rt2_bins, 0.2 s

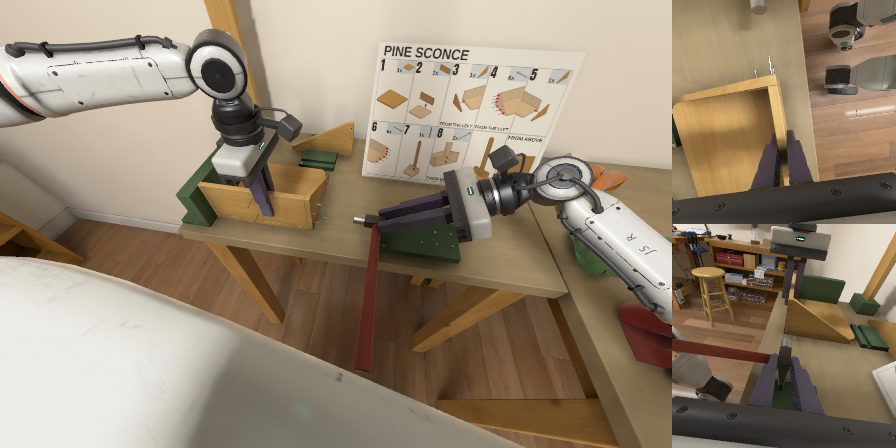R 442 29 63, -17 85 -50, 98 20 0, 21. L 396 270 57, 1 1 -100, -99 -16 -1, 10. Base. Head 20 52. Camera 141 25 414, 58 21 -79, 34 -94 0

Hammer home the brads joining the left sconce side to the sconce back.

0 128 128 128 128 128 128 254 128 128 128 128 128 128 255 128 128 128 128 128
